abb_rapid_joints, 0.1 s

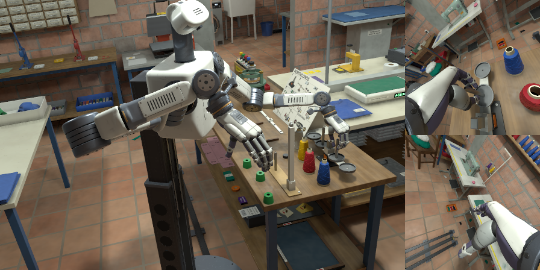R joints 65 110 -39 135 -92 78 -132, 358 -419 476, 0 -1 -100, 96 -29 0, 96, tips 15 -12 123, 21 106 124, 4 106 125, -13 107 122, -28 104 102. L joints 26 39 -16 77 64 -66 -38, 595 351 119, 0 0 -100, -79 62 0, 17, tips 15 -31 125, 24 -62 126, 6 -63 125, -10 -40 62, -21 -39 56. Torso joints 830. Base. Camera 549 -1262 976, -31 84 -44, 95 30 -10
T_ROB_R: MoveAbsJ [65.4,109.9,-38.8,134.6,-91.5,78.4,-132.0], vmax, fine, tool0;
T_ROB_R: g_MoveTo 96.0;
T_ROB_R: Set_thumb [15.0,-12.0,123.1];
T_ROB_R: Set_index [21.1,105.7,124.2];
T_ROB_R: Set_middle [4.0,106.3,125.3];
T_ROB_R: Set_ring [-12.5,106.7,121.6];
T_ROB_R: Set_little [-28.1,104.4,102.2];
T_ROB_L: MoveAbsJ [25.6,38.9,-15.8,76.9,63.8,-65.6,-38.1], vmax, fine, tool0;
T_ROB_L: g_MoveTo 17.2;
T_ROB_L: Set_thumb [15.1,-30.6,124.6];
T_ROB_L: Set_index [24.4,-62.5,125.5];
T_ROB_L: Set_middle [6.0,-63.1,125.4];
T_ROB_L: Set_ring [-9.6,-40.3,62.3];
T_ROB_L: Set_little [-21.5,-39.3,55.7];
Set_torso [830.4];
Set_base [0.0,0.0,0.0];

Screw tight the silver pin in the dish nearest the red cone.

T_ROB_R: MoveAbsJ [65.3,109.9,-38.7,134.6,-91.6,78.5,-132.0], vmax, fine, tool0;
T_ROB_R: Set_thumb [14.9,-12.0,123.1];
T_ROB_L: MoveAbsJ [18.8,34.4,-11.0,87.8,37.4,-63.8,-0.8], vmax, fine, tool0;
T_ROB_L: g_MoveTo 16.3;
T_ROB_L: Set_thumb [14.9,-31.0,124.7];
T_ROB_L: Set_index [23.6,-62.7,125.6];
T_ROB_L: Set_middle [6.0,-63.6,125.0];
T_ROB_L: Set_ring [-9.6,-40.1,64.8];
T_ROB_L: Set_little [-21.2,-39.8,56.9];
Set_base [-0.1,0.1,0.0];
